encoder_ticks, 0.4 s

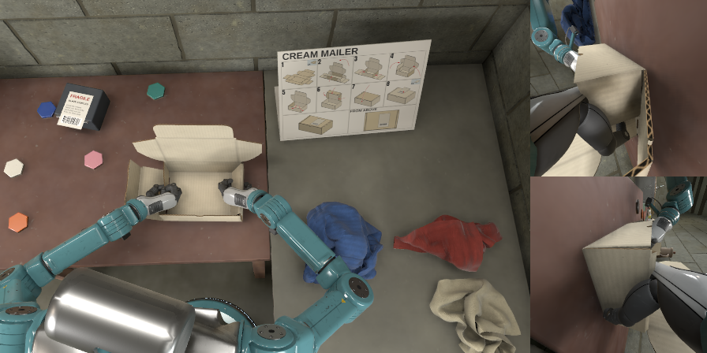R joints 38 41 -54 101 56 -34 -67, 522 -116 25, 67 6 -74, -7 100 1, 34, tips 16 22 124, 21 73 125, 4 69 125. L joints 27 35 -52 109 11 -33 -38, 508 89 34, 82 6 -57, -8 100 0, 0, tips 19 -37 107, 19 -51 108, 7 -46 61. Torso joints 292. Base. Camera 96 -231 1384, 32 3 -95, 7 -100 0
2478,2510,1431,3194,2686,1666,1287,34,16,22,124,21,73,125,4,69,125,2353,2446,1453,3291,2169,1674,1612,0,19,-37,107,19,-51,108,7,-46,61,292,0,0,2048

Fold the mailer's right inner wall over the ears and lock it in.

2468,2509,1425,3178,2688,1697,1261,0,17,51,115,20,55,120,5,61,122,2352,2444,1452,3282,2167,1682,1611,0,24,-55,96,23,-35,95,7,-45,62,291,0,0,2048
